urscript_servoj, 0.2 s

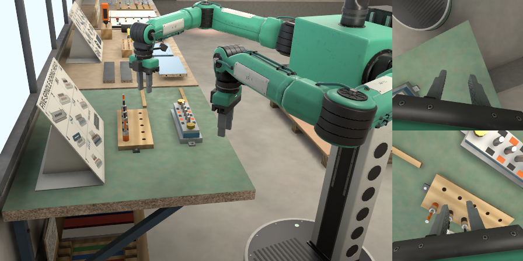R joints 100 64 -101 95 -86 88 4, 592 -426 137, -1 0 -100, -46 89 1, 33. L joints 94 25 -87 109 94 -93 -145, 501 36 168, 0 0 -100, 76 65 1, 42. Torso joints 621. Base. Camera 1015 911 675, -39 -80 -46, -91 42 4
servoj([1.7465, 1.1093, -1.7613, 1.6632, -1.4937, 1.5365, 0.0692]) # right
rq_move(178) # right
servoj([1.6386, 0.4387, -1.5226, 1.9071, 1.6468, -1.6258, -2.5336]) # left
rq_move(158) # left
set_torso([0.621])
set_base([0.000, 0.000, 0.0000])

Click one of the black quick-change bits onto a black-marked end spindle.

servoj([1.7373, 1.0751, -1.7510, 1.6101, -1.4962, 1.5404, -0.1103]) # right
rq_move(185) # right
set_base([0.000, 0.000, 0.0001])
